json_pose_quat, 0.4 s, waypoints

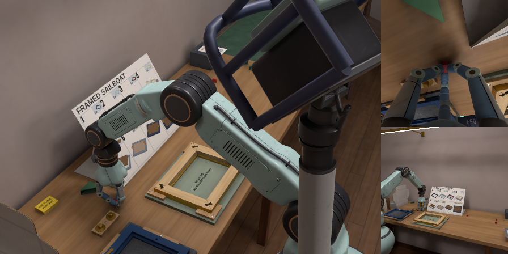R 562 -25 20, -8 4 -100, -78 -62 4, 6, tips 0 -9 147, 11 7 146, -9 5 146. Base. Camera -110 740 1021, 38 -71 -59, -88 -47 0
{"arm": {"position": [0.562, -0.025, 0.020], "rotation": [0.001, 0.899, -0.435, -0.043], "gripper": 0.006, "thumb": [0.000, -0.009, 0.147], "index": [0.011, 0.007, 0.146], "middle": [-0.009, 0.005, 0.146]}, "base": [0.000, 0.000, 0.000]}

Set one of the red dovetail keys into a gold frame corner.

{"arm": {"position": [0.553, -0.035, 0.055], "rotation": [-0.006, 0.891, -0.454, -0.015], "gripper": 0.000, "thumb": [0.000, -0.004, 0.144], "index": [0.007, 0.004, 0.144], "middle": [-0.005, 0.002, 0.144]}}
